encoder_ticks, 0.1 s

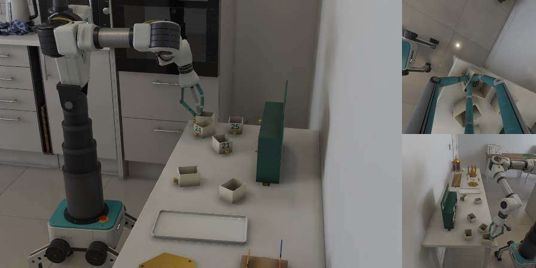R joints 98 11 -117 116 69 -65 121, 490 116 41, 22 7 -97, 96 -16 21, 0, tips 0 -7 199, 4 3 199, -4 3 199. Torso joints 350. Base. Camera 695 -1852 879, -9 90 -42, 100 10 0
3166,2169,721,3368,2829,1311,3421,0,0,-7,199,4,3,199,-4,3,199,350,0,0,2048

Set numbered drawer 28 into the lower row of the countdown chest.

3167,2167,723,3364,2836,1309,3416,78,0,34,175,-45,-26,161,45,-26,161,350,0,0,2048
